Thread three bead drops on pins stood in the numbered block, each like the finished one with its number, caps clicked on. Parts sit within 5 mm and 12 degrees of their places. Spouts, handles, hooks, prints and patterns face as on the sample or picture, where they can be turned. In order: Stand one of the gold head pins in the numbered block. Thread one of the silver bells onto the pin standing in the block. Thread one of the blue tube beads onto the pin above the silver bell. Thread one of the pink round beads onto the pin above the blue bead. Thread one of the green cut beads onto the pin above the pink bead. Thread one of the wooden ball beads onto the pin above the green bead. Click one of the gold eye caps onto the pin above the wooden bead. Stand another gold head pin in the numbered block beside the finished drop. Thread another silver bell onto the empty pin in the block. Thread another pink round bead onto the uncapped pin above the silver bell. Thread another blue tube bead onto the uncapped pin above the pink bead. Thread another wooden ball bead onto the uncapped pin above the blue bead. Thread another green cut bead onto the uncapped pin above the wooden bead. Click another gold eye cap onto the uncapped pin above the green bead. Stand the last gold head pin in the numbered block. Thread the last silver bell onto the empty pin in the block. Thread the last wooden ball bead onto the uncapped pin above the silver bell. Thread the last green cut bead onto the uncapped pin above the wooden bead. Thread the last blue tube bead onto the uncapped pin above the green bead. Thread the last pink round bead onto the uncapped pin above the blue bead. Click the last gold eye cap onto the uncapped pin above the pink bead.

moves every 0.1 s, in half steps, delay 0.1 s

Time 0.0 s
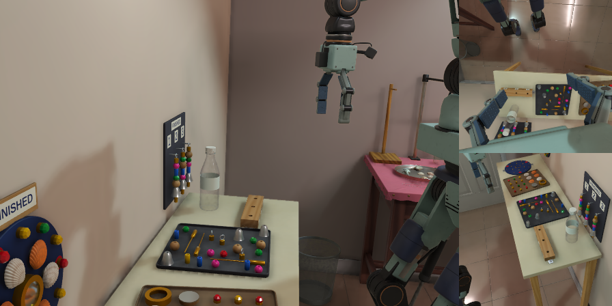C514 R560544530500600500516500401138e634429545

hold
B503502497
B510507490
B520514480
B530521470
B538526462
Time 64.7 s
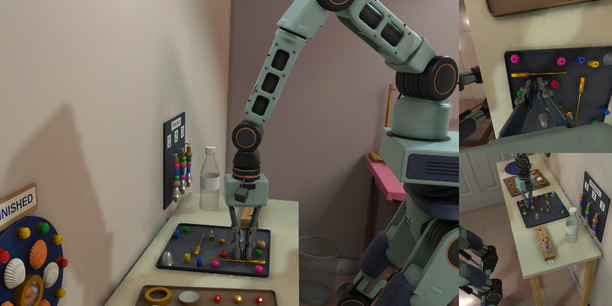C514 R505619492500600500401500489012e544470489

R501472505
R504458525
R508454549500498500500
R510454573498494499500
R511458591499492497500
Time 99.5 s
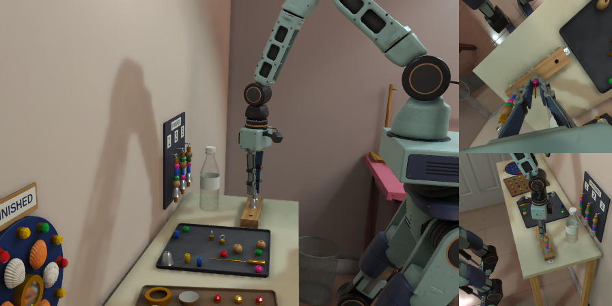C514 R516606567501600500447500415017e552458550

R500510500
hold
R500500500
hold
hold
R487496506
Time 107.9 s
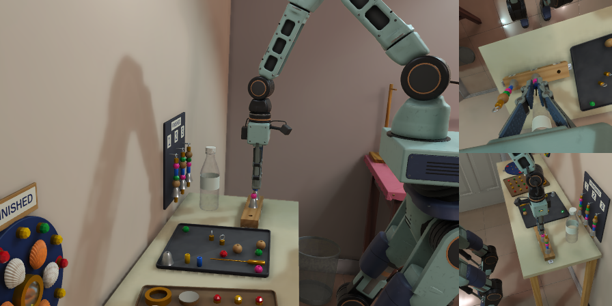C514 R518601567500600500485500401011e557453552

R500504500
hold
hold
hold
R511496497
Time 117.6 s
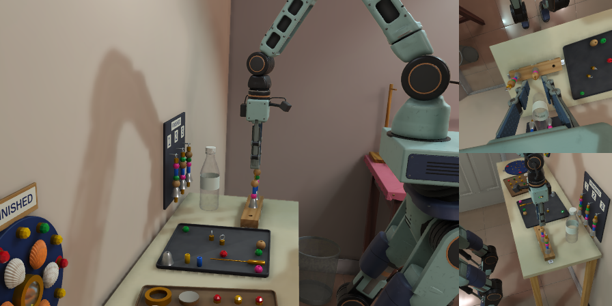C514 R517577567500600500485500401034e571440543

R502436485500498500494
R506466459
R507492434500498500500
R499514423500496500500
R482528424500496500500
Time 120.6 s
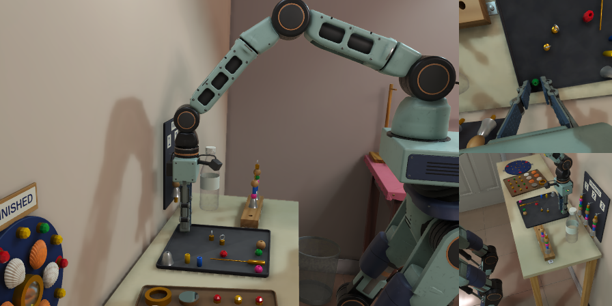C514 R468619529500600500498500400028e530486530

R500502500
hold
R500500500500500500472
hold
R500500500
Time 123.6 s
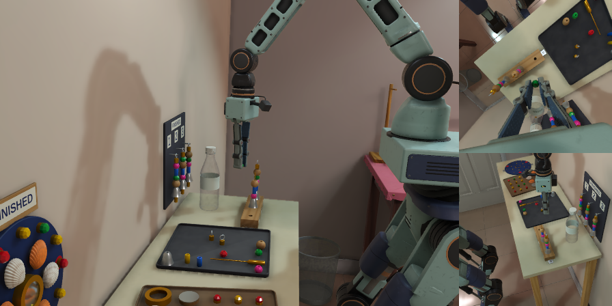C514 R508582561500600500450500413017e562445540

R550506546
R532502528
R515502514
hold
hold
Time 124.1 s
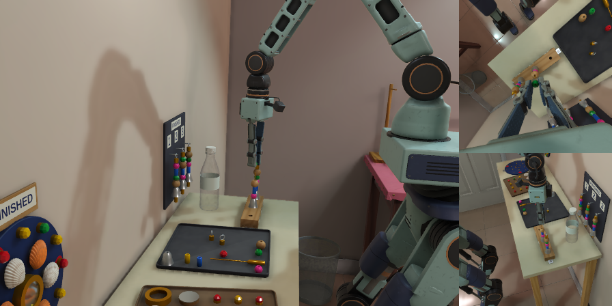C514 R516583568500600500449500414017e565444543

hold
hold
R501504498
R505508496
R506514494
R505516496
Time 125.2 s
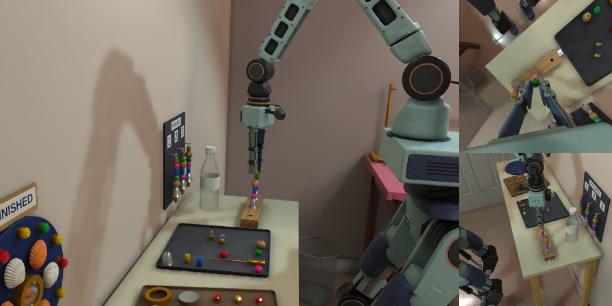C514 R517588567500600500449500414017e563446544

R500512500
R500524500
R499528502
R501522503500500500512
hold
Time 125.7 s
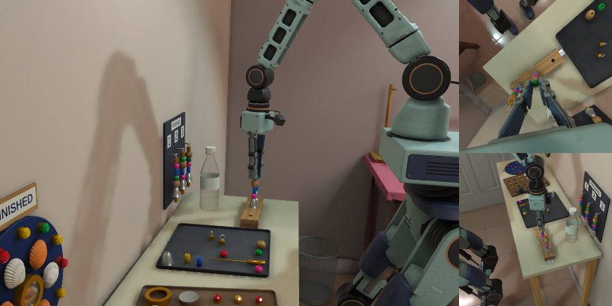C514 R517592567500600500449500414017e560448545

R500502500
hold
hold
hold
R490490506
R478482510
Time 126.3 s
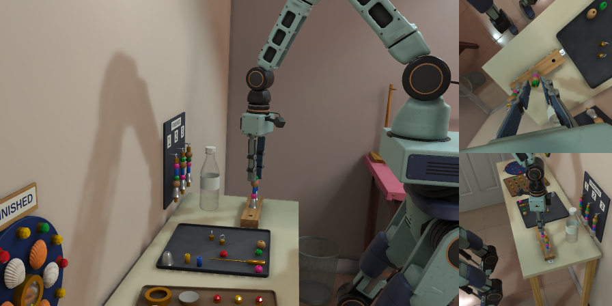C514 R517593567500600500449500414029e559449546

R464476509500502500500
R457478498500504500493
R451492469500512500500
R449510437500520500500
R451524415500526500500
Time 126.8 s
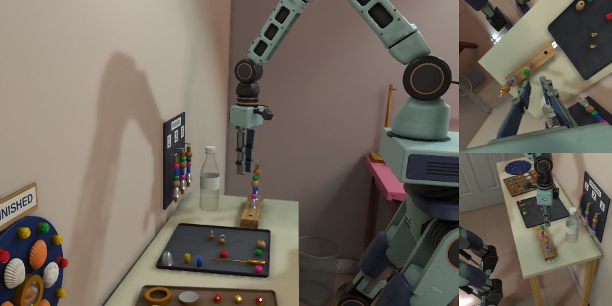C514 R506589564500600500443500418022e555451541

R456532406500528500500
R462536403500528500500
R465538402499528502500
R465540402499530502500
R464540404500530500500
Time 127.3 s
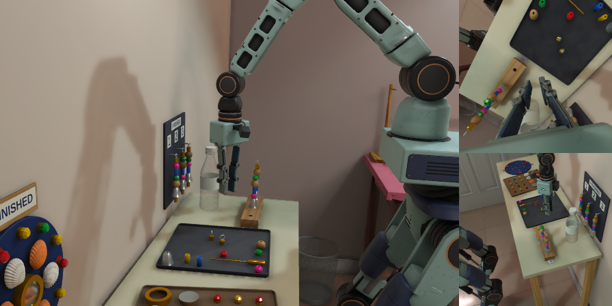C514 R495597541500600500426500433022e547457528

R465542410500526500500
R470542417499522502500
R481536442499514502500
R489528468500506500500
R496514488
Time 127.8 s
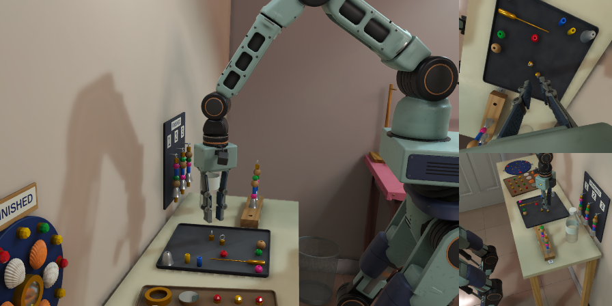C514 R486609518501600500413501451022e538469511

R499504497499500502500
hold
hold
R500510500
R500520500
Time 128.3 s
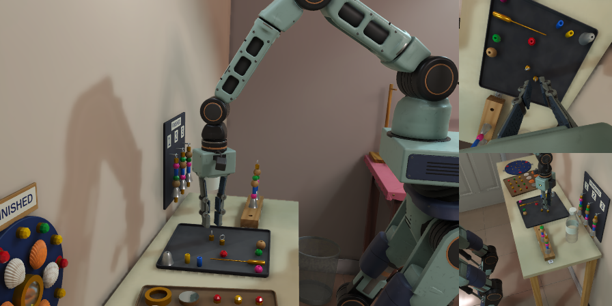C514 R486610517500600500412500452022e538469511

R501534503
R499540502
R499534502
R500520500
R500510500
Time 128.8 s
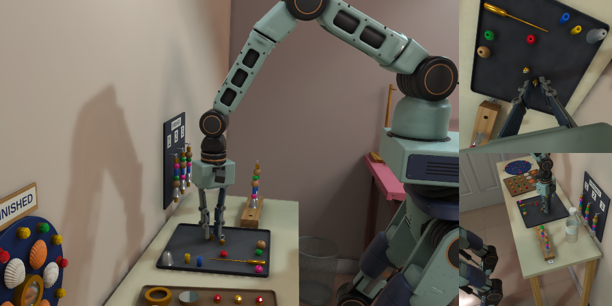C514 R486619517500600500412500452022e534475512

hold
R500500500
R500500500500500500478
R500500500
hold
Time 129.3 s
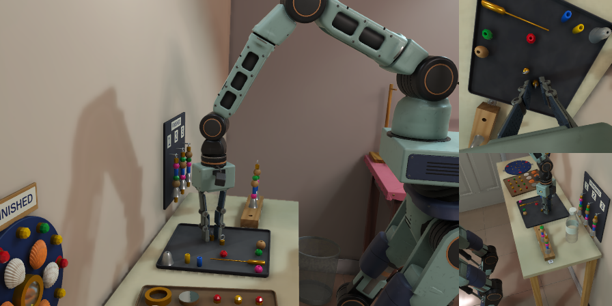C514 R486619517500600500412500452017e534476512

hold
hold
hold
hold
hold
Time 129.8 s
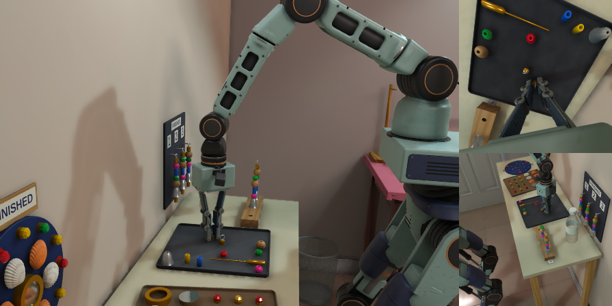C514 R486619517500600500412500452012e534476512

R500486500
R502470504
R513450522500502500500
R526440543500504500500
R534434560500506500500e535440542
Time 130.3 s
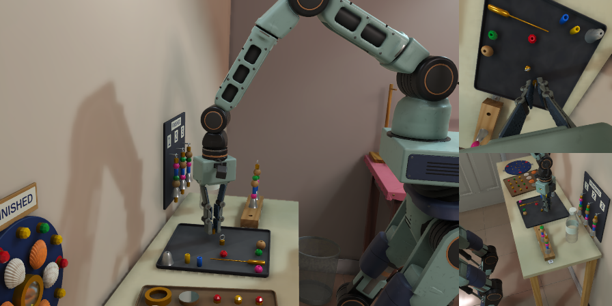C514 R488612520499600500412499452012e539467514

R540438570501508498500
R544442575499508497500
R545446578499508497500
R543448579501508498500
R545450580501508498500
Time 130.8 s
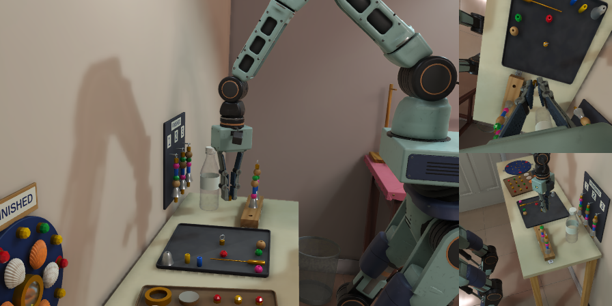C514 R499595540500600500409499459012e550453526

R547454581500508500500
R547460581500508500500
R545466580501506498500
R542474574501506498500
R532484556
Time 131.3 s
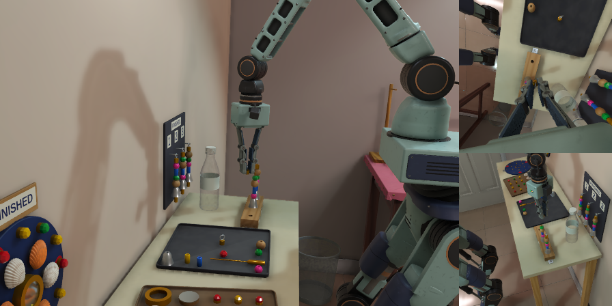C514 R512584562500600500406500465012e561445536

R521494536
R509498517
hold
hold
hold
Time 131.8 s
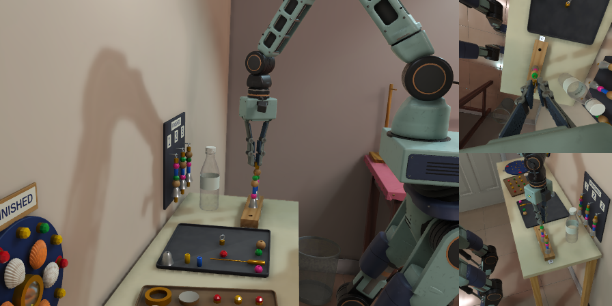C514 R516582569500600500406500466012e563444538

hold
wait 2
R500506496
R502510492
R502514492
R503516495
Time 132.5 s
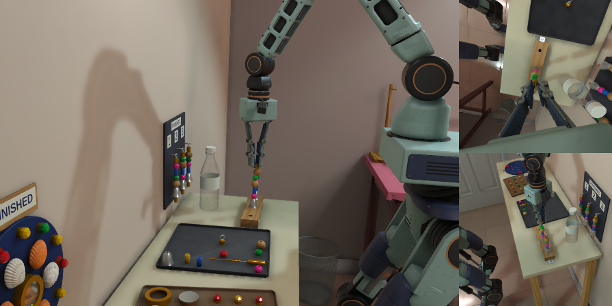C514 R516584568500600500406500466012e562445538

R501518498
R500518500
R500512500
R500504500
hold
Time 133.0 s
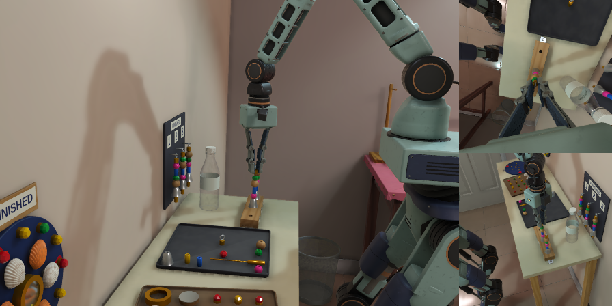C514 R517588567500600500406500466012e560446539

hold
R500506500
R500510500
R500512500
R500512500
R500514500
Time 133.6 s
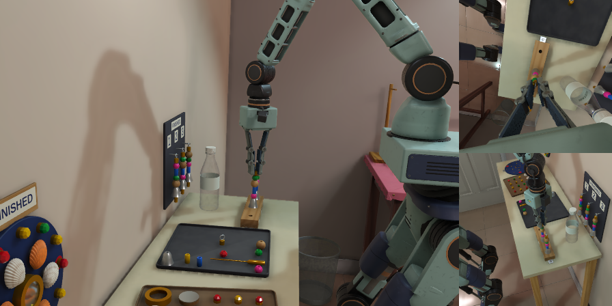C514 R516589567500600500406500466012e559447539

hold
hold
hold
R501506498
R499502497500500500512
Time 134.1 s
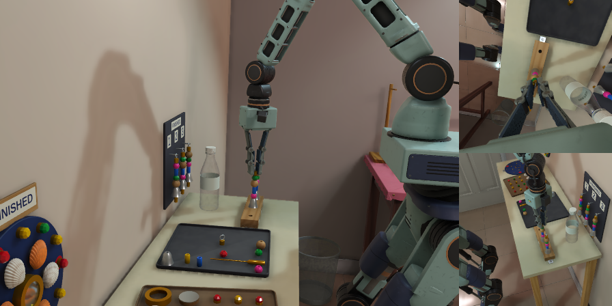C514 R516589567500600500406500466012e559447539

R498500499
hold
hold
hold
hold
R506496485
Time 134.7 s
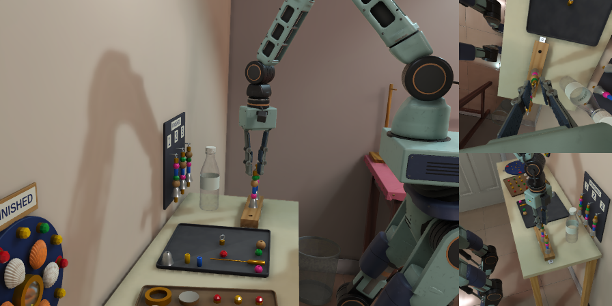C514 R516589567500600500406500466024e559447539

R511492467498498499500
R511494439498492496500
R509502419495484492495
R503510413493476489500
R497516419489468487500
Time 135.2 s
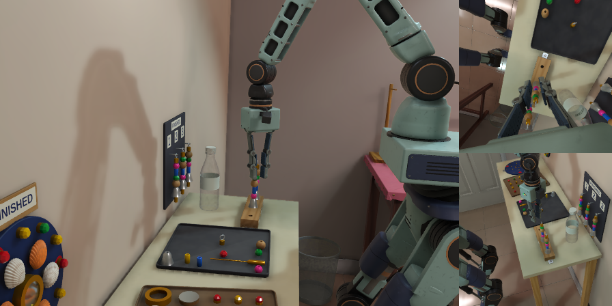C514 R518588553503600498409502458019e560445534

R492520423487466483500
R490520427487466483500
R490520427488466486500
R492520428488468486500
R491522425488468486500
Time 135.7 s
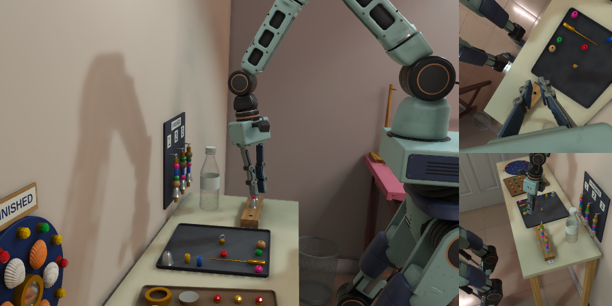C514 R516594532520598490428508432019e552452529

R487524427488466486500
R488522426488466486500
R490522427488468486500
R490522427488468486500
R489524428488466486500
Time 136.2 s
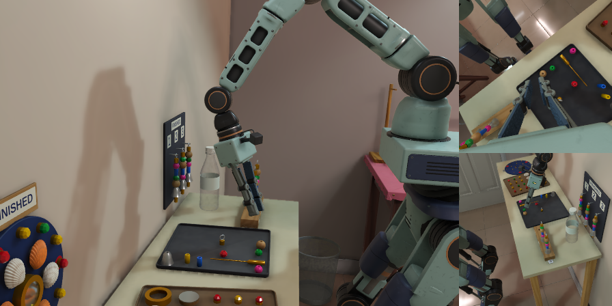C514 R512600510539591489457508410019e539467522

R489524428487466487500
R489526428487468487500
R489528428489470487500
R489532428491472488500
R491530445494484494500
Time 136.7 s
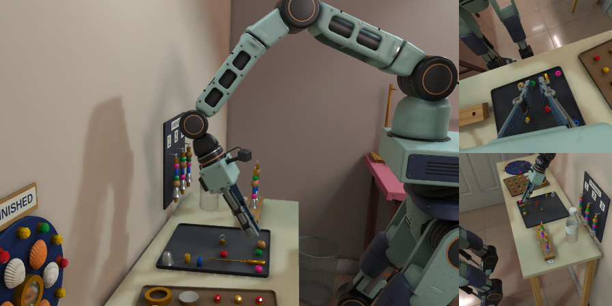C514 R509607492552585493484502401019e531481515

R494526466497494498500
R499514486
R500506496
R500500500
hold
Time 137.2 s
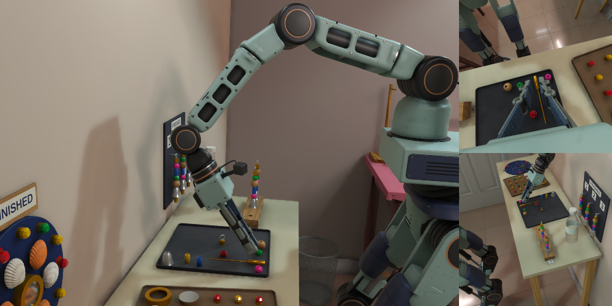C514 R508611486554584494489500401019e529490510

hold
hold
R500516500
R502534501
R502540501500498500500
R499532502
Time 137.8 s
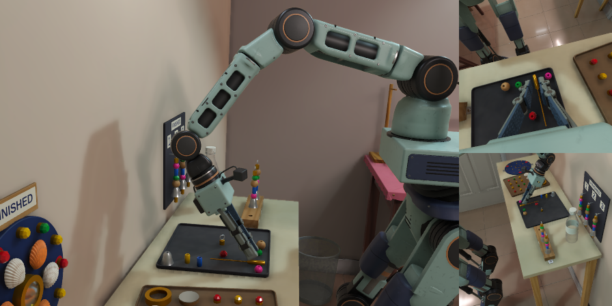C514 R509616486554584494489500401019e528493510

R497518501
R500506500
hold
R500500500499500502491
R500500500500500500481
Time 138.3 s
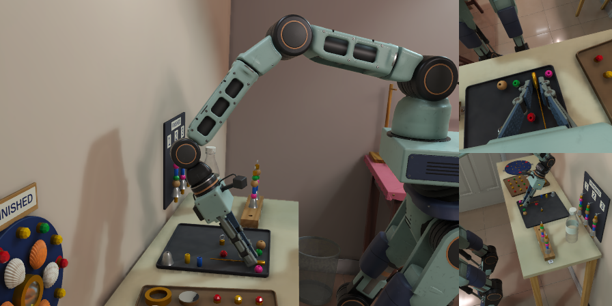C514 R508619486554584494490500401019e527496509

hold
hold
hold
hold
hold
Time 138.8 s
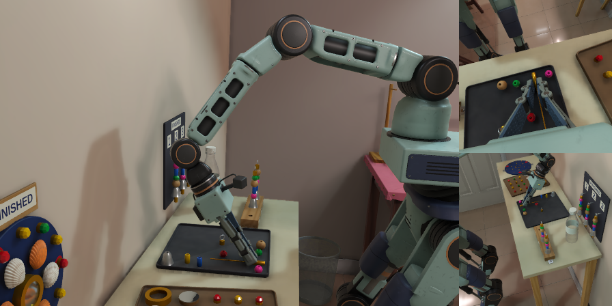C514 R508619486554584494490500401009e527496509

hold
R500484500
R501468503501502503500
R502458515508508507500
R502458527514514511500
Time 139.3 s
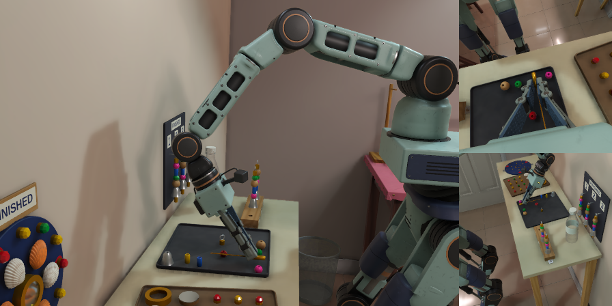C514 R509614487552585495487502401009e529489510

R500466531521518515500
R500476531525520517500
R501482529525522517500
R501484529524522519500
R500484531524520519500
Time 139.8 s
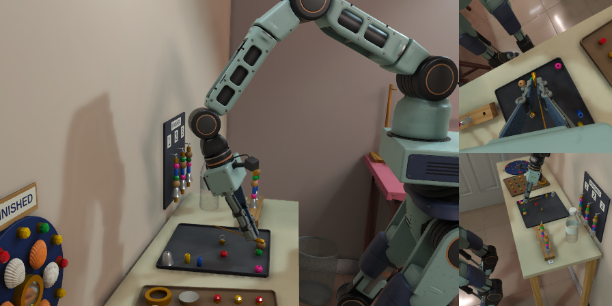C514 R509607495537593505466518408009e537473505

R500484531524520519500
R500488531525522517500
R500488531525522517500
R502490532524522519500
R503492534525522520500
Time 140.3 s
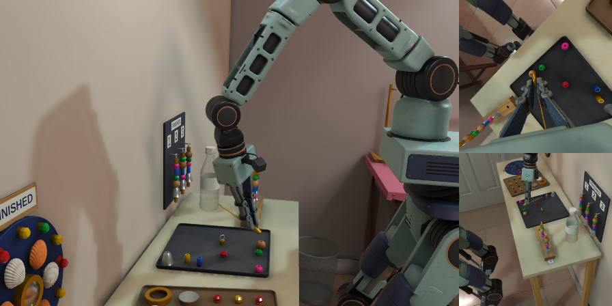C514 R509603503525595518447529421009e543466498

R501494533524522519500
R501496533525522517500
R503496534525522517500
R503498534525522520500
R503500534525520520500
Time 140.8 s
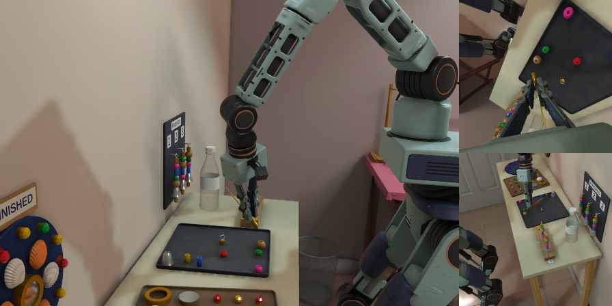C514 R510602513513592537424533444009e551465483

R501500533525520517500
R503502534525522517500
R502502536525522520500
R503504534525522520500
R503504534524522519500
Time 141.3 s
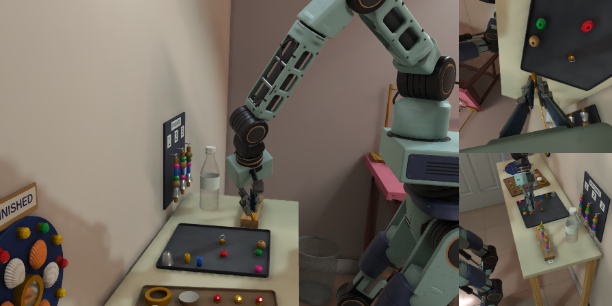C514 R511602522507583555410529468009e555473469

R503506534524522519500
R501504533525520517500
R503506534526522518500
R503506534525522520500e508558463
R503508534524522519500
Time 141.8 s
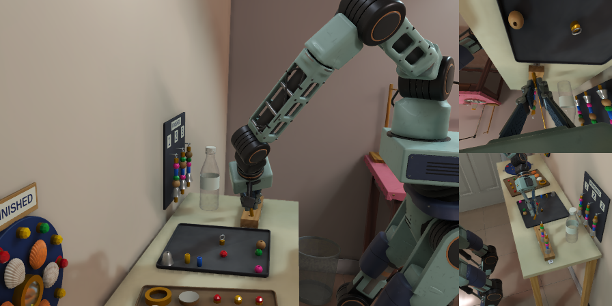C514 R511604532507569572402517494009e558488457

R502508532524520519500
R503510534524520519500
R505510535520518517500
R504510537514514511500
R502508532509508505500
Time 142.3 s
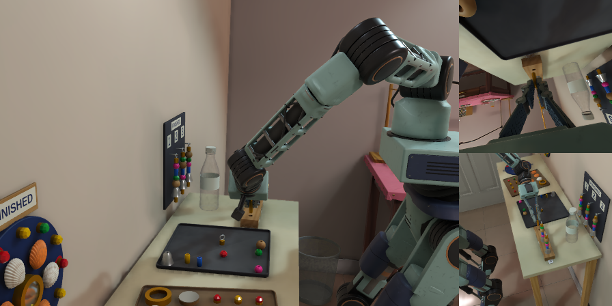C514 R512606541511556582401501513009e557504452

R500506519
hold
hold
hold
hold
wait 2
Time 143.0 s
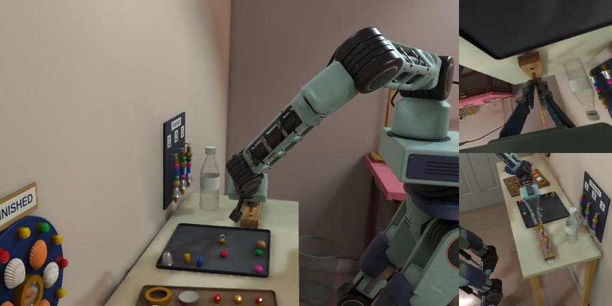C514 R512607543512555583401500514009e556506453

R500506500
R502512501499500497500
R502518501
R499520502
R499514502
hold
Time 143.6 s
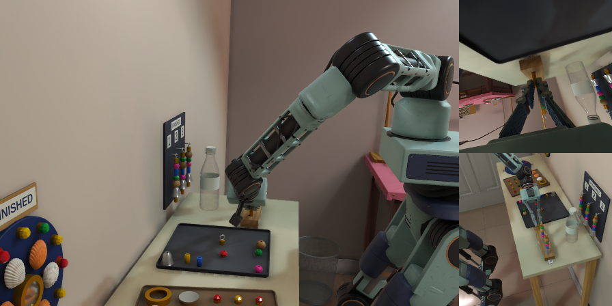C514 R512610544513554583401502514009e555509453

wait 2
R500510500
R498508499
R499508502
R499506502
hold
R503506499
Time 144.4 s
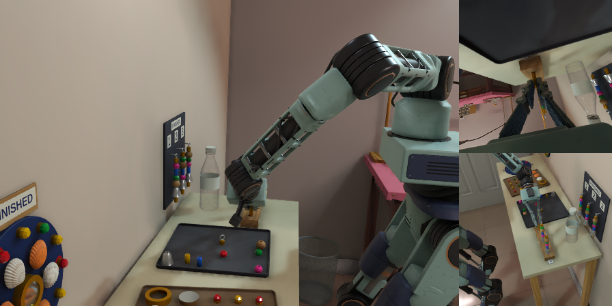C514 R512610544513554583401501514009e556509453

R501506498
hold
R499506497
R498506496
hold
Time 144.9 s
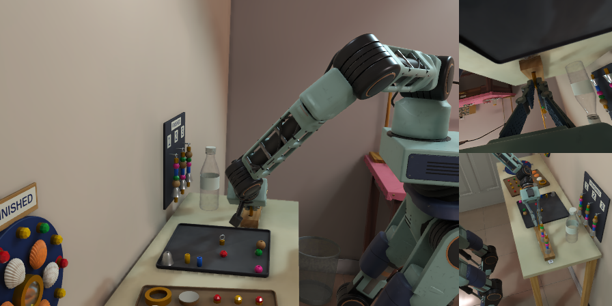C514 R513610544513554583401501514009e556509453

R497506498
R496506500
R495506501
R498506503
hold
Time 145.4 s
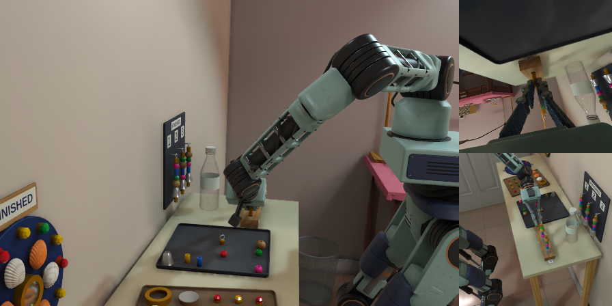C514 R512610544513554583401502515009e555509453

R502506504
R504504505
hold
R505506503
R505506499
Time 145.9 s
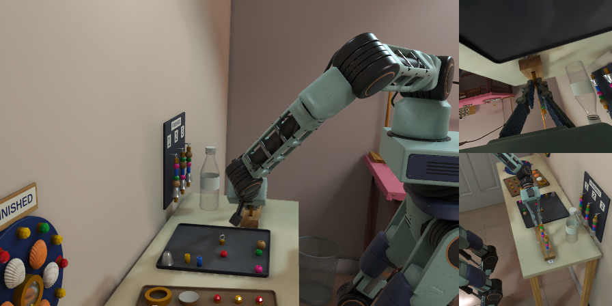C514 R513610544512554583401501514009e556508453

R507506497
R505506496
R503506495
R502506492
R502506492
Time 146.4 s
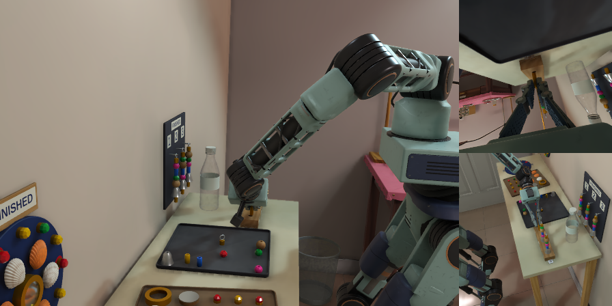C514 R513610544512554583401501514009e556509453

R501506494
hold
R501506498498498499500
hold
R500506500497496501500
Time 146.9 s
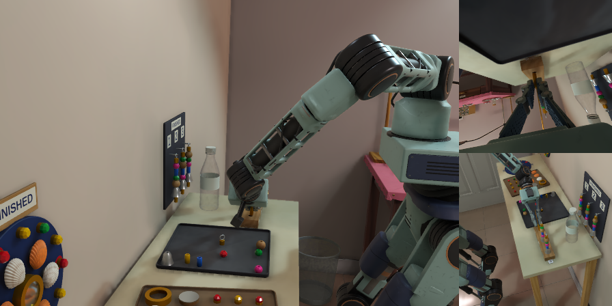C514 R513610543512553584401501513009e557509452

hold
hold
R498506499498498499500
R497506498
R496506500
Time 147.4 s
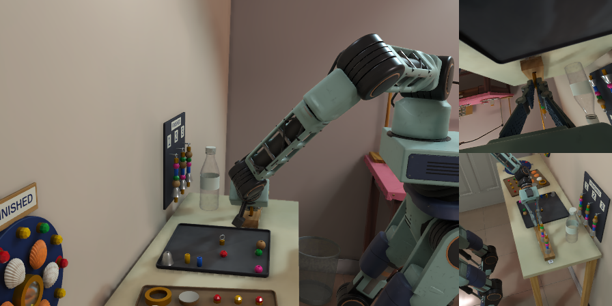C514 R513610543510554584401502511009e557509452

R496504500
R493504500
R492506502
hold
R493506503
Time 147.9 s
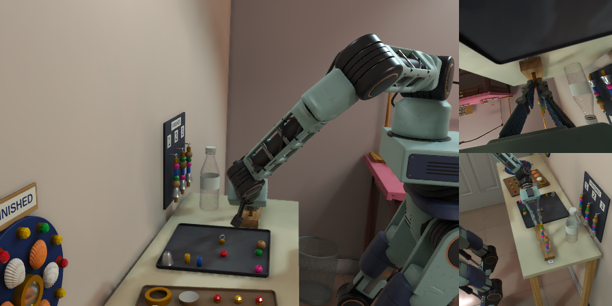C514 R512610543511554584401502512009e557509452

R492506505
R494506506
R496506507
R496506507
R499506506
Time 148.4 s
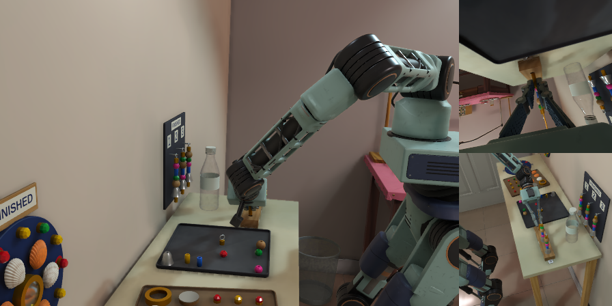C514 R512610544511554584401502511009e556509453

R499504506
R500506504
R501506503
R503504502
R506504501
